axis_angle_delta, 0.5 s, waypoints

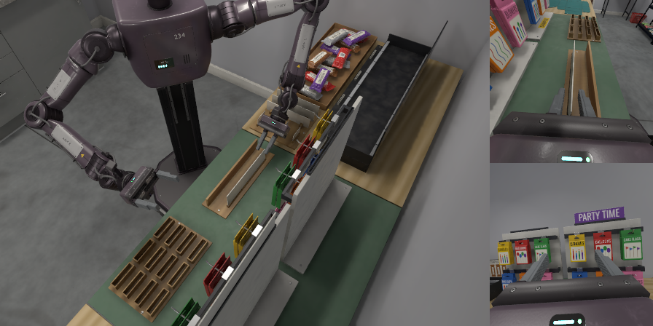R 609 -140 325, 67 68 29, 71 -70 0, 90. L 395 240 101, 49 -65 -58, -80 -61 0, 26. Base. Camera 1157 -93 1153, -56 19 -81, 33 94 0

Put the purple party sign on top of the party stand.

right position: 0.0 0.1 0.0
left position: 1.7 -1.9 -3.4; rotation: 0.87 -0.13 0.48 0.1; gripper: 0.0
base: 0.0 0.0 0.0
